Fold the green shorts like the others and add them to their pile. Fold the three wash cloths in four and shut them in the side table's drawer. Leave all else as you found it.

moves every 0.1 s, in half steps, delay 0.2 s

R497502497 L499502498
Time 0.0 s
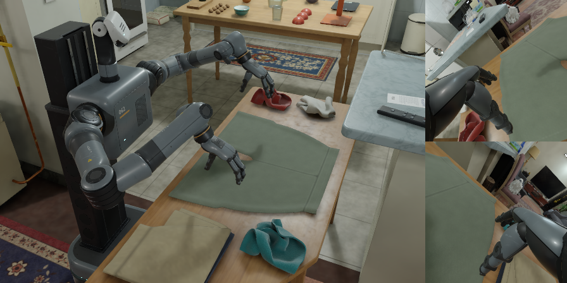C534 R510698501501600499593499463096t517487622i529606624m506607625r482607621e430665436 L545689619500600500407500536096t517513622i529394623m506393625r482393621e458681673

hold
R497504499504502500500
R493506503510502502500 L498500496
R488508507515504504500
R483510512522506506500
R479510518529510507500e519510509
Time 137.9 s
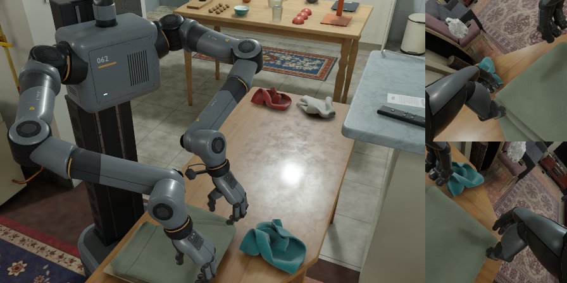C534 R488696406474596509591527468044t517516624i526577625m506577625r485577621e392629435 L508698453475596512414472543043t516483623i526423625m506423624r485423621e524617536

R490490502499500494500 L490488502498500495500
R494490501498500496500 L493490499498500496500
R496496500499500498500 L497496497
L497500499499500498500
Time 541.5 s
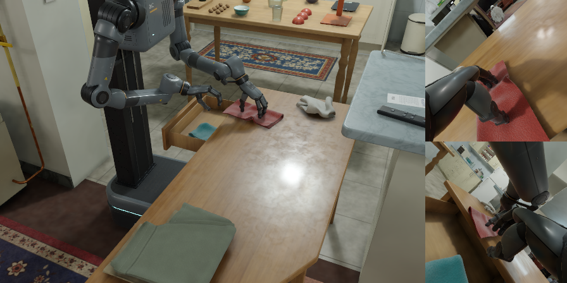C534 R501717641553583485585448511038t517519624i526574625m506574625r485574621e390672587 L543725639500600499414500550076t517498624i528405625m506405625r484411621e460681716

L500502504501488502500
L500504504500492500500
hold
hold
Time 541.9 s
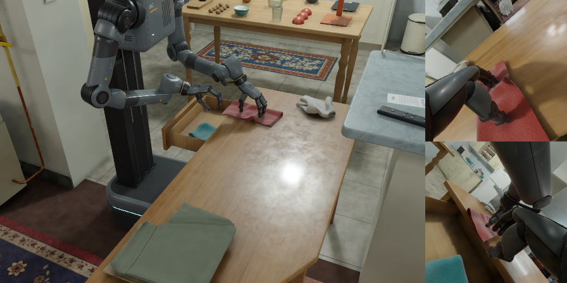C534 R501717641553583485585448511038t517519624i526574625m506574625r485574621e390672587 L542725640499600500409499541076t517498624i528405625m506405625r484411621e458681714

hold
L501496502e507500501
L501488502e512500508
L499480503e516500511
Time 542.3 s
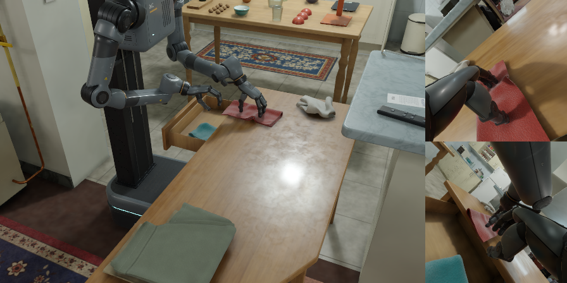C534 R501717641553583485585448511038t517519624i526574625m506574625r485574621e390672587 L542725640499600500409500541076t517498624i528405625m506405625r484411621e457681714

L497476503e515500513
L495474504t500502500i500499500m500499500r500498500e513498514
L494476507499502498500i500500499r500496500e511498521
L489480516494510492500t500503499r500494500e504496544
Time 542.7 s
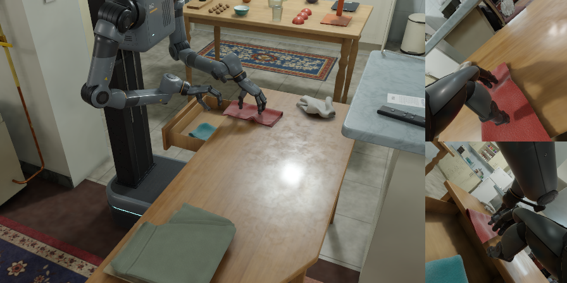C534 R501717641553583485585448511038t517519624i526574625m506574625r485574621e390672587 L542721640500600500409500541076t517498624i528405625m506406625r484411621e460681716

L482484528492516486500t500500499m500503500r500499500e488496562
L474484540489518485500t500501500i500501500m500501500e470492570
L468486547489518485500t500492501i500506501m500504500r500506500e458486573
L464488553491518484500t500497500i500504500m500502500r500502500e453478577
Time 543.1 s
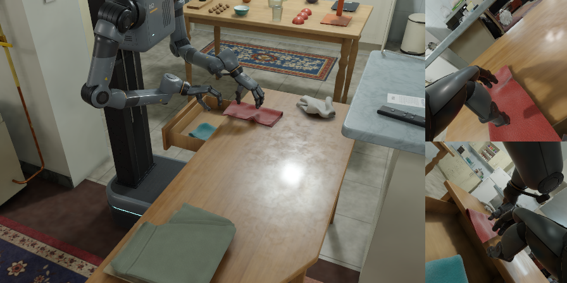C534 R501717641553583485585448511038t517519624i526574625m506574625r485574621e390672587 L539716644507600495413508548078t517500623i528405624m506406625r483407621e459680726

L464492553491516484500t500497500i500505500m500505500r500505500e450472576
L464494548489516485500t500499499i500504500m500505500r500505500
R502502504 L465498544490516482500t500495500i500505500m500505500
R504504505499500498500 L466504537492516482500t500496500i500505500m500505500r500505500
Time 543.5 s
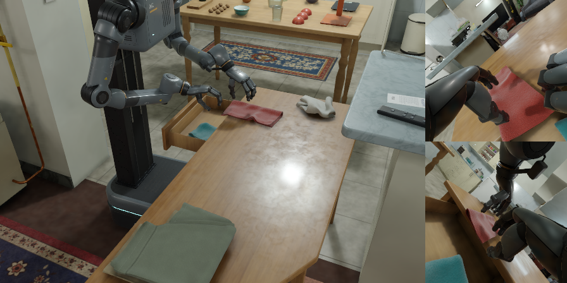C534 R501717641553583485585448511038t517519624i526574625m506574625r485574621e390672587 L531713654518598487421522558069t517496624i527411625m506410625r484411621e450676743

R505506507 L468508531493514479500t500494500i500504500m500505500r500505500
R506508508499500498500 L470514531495512478500i500505500m500505500r500505500
R507510510 L470520531495512478500t500494500i500505500m500505500r500505500
R507512512499500498500 L470524526495512478500t500491500i500505500m500505500r500505500
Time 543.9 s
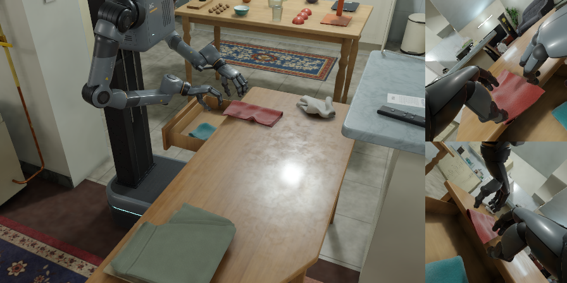C534 R502718642554582485584447511038t517519624i526574625m506574625r485574621e391673587 L523714662531592478434538565057t517490624i527417625m506417625r484419621e435667755

R507510512 L470526526495512478500t500496500i500505500m500505500r500505500
R509512511 L473528523496512480500t500497500i500505500m500505500r500504500
R509510511499500498500 L476528519496510482500t500497500i500505500m500505500
R507508510 L480524515496508486500t500494499m500502499
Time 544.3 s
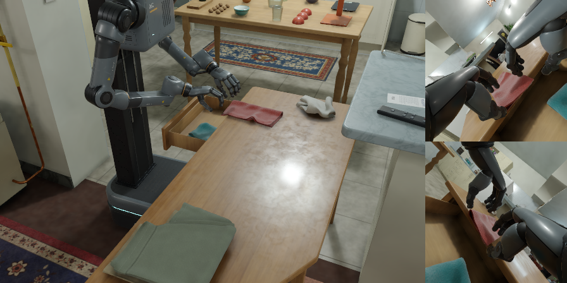C534 R503720644555582484583446511038t517519624i526574625m506574625r485574621e393674589 L518718666542587472446548569045t517484624i526422625m506422625r485424621e424664753

R505506507 L485520511496506491500t501483497i499509499m500504499r500501500
L492512506498502495500t499500500i500501500m500501500
Lt499503501i500499500
R501502502
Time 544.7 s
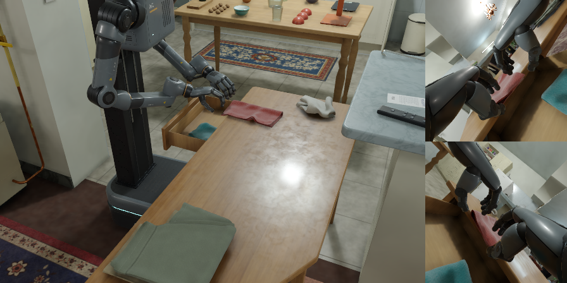C534 R504721645556581484583445511038t517519624i526574625m506574625r485574621e394675590 L514722669548582468455555571030t518474622i526429624m506426624r485425621e417662749

hold
Rt500498500i500502500m500502500r500502500 Lt500503500i500497500m500498500r500498500
R501504502503498497500t500496500i500504500m500504500r500504500 L505504502498502501500t500504500i500495500m500496500r500496500
R501508502505496496500 L507508501494502501500m500496500
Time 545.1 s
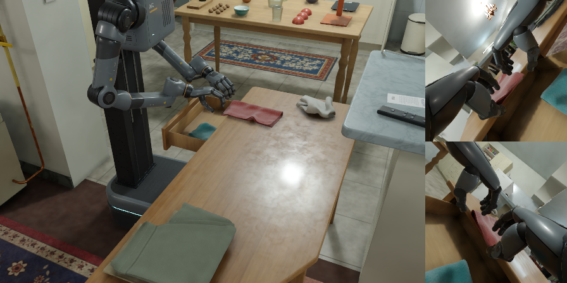C534 R504722645556581484583445512039t517519624i526574625m506574625r485574621e395675590 L514722669548581468455555570038t516481624i526426625m506426625r485426621e415662748

R504514500508496494500 L509514500489504500500
R506516499509496492500 L511516500486504502500
R508516499510496489500 L513516501484506503500
R508516499512496488500 L513516501482506504500
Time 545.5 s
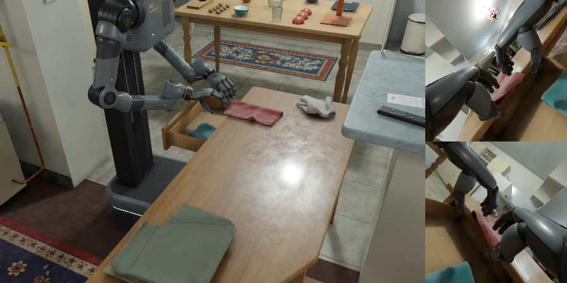C534 R505723645559580489580442511045t517516624i526578625m506578625r485578621e396675588 L515724669547580462456559568045t516484624i526422625m506422625r485422621e418663748

R509516496514494487500 L515516500482506504500
R511514495513494490500 L516514497484506503500
R513512494513494490500 L516512497484506503500
R513508494511494491500 L516508497486504502500
